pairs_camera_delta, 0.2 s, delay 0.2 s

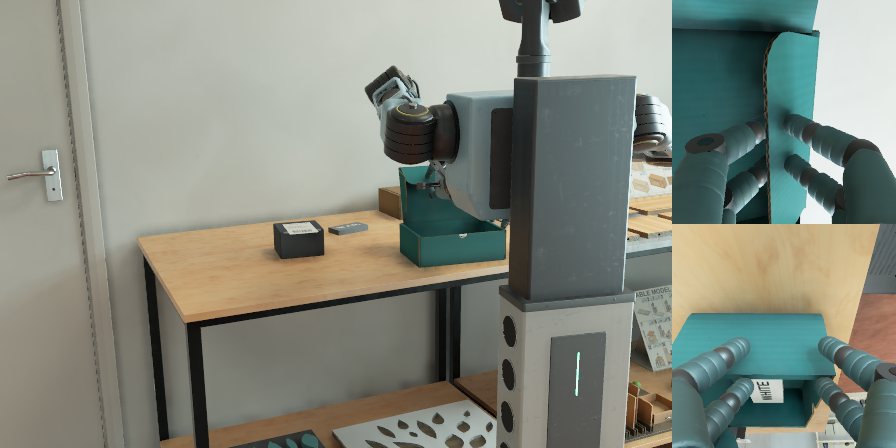R 438 -2 1951, -44 89 10, 24 23 -95, 50, tips 19 -33 131, 19 33 131, -19 33 131, -19 -33 131. L 262 -121 1992, -23 -17 96, -4 -98 -18, 1, tips 18 7 129, 19 -10 132, -19 -10 131, -19 8 129. Base. Camera 545, -3 -97 -23

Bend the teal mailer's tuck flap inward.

R: position x=+1 y=+14 z=+2 rotation rx=+0.0 ry=+0.7 rz=-1.4 grip=+1 thumb thumb_x=+0 thumb_y=+0 thumb_z=+0 index index_x=+0 index_y=-1 index_z=+1 middle middle_x=+0 middle_y=+2 middle_z=+2 ring ring_x=+0 ring_y=+4 ring_z=+0 | L: position x=+16 y=-18 z=-62 rotation rx=-19.5 ry=+0.8 rz=-4.1 grip=+48 thumb thumb_x=+0 thumb_y=+29 thumb_z=+2 index index_x=+0 index_y=-21 index_z=+0 middle middle_x=+0 middle_y=-21 middle_z=+0 ring ring_x=+0 ring_y=+30 ring_z=+0
